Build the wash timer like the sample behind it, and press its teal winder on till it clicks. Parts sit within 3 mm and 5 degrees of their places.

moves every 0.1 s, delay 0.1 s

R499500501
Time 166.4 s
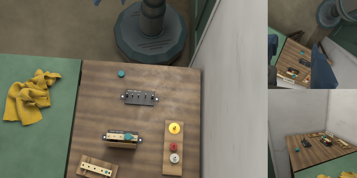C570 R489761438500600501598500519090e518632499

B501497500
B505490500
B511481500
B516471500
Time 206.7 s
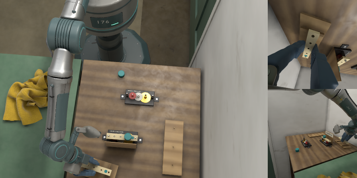C570 R464816283545588486529500596023e449714375

R503456531
R507465542501497500500
R511475549501496500500
R515486552501496500500
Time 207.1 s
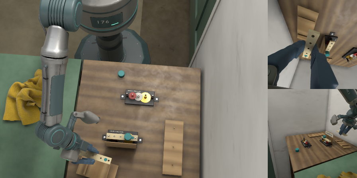C570 R466797294545588487527501596023e450688382

R518492554501496499500
R521499554501496499500
R523504553501496500500
R525508551501496500500
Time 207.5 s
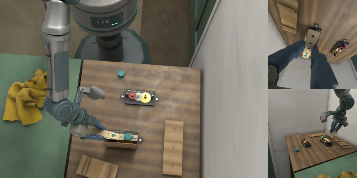C570 R473793316546588489522501598023e453670391

R527510549501496500500
R529512547501496500500
R532514545501496500500
R534516543501496499500
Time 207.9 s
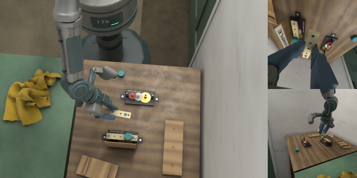C570 R485797336546588492517501599023e459662397

R535518541500496499500
R535519537500496499500
R534520533500497500500
R526520524501498500500
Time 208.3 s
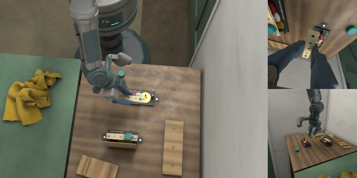C570 R500804353547588494512501599023e468661398

R517518516
R508511507500499499500
R502504503
hold
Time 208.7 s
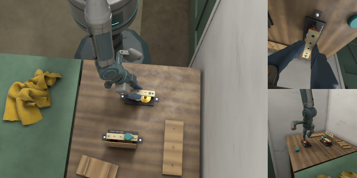C570 R508811360547588496509500600023e474665395

hold
hold
R500501500500499500500
R500503500500498499500
R500505500
